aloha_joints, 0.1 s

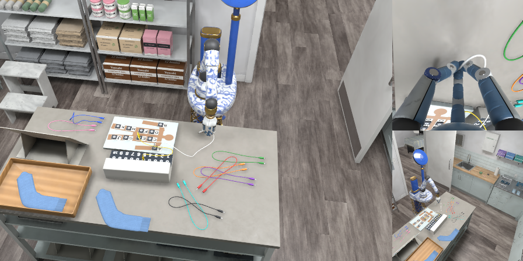R joints -13 16 -5 129 1 29 15, 419 52 57, 9 0 -100, 99 -12 9, 0, tips 0 -4 148, 5 5 149, -6 5 148. Torso joints 531. Base. Camera 1872 105 1796, -64 -6 -76, -11 99 1
[-0.233, 0.286, -0.084, 2.259, 0.012, 0.513, 0.261, 0.00, 0.000, -0.004, 0.148, 0.005, 0.005, 0.149, -0.006, 0.005, 0.148, 0.531, 0.000, 0.000, 0.000]

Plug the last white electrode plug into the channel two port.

[-0.300, 0.347, -0.075, 2.263, 0.008, 0.447, 0.341, 0.32, 0.000, 0.025, 0.127, -0.030, -0.017, 0.117, 0.028, -0.016, 0.118, 0.531, 0.000, 0.000, 0.000]
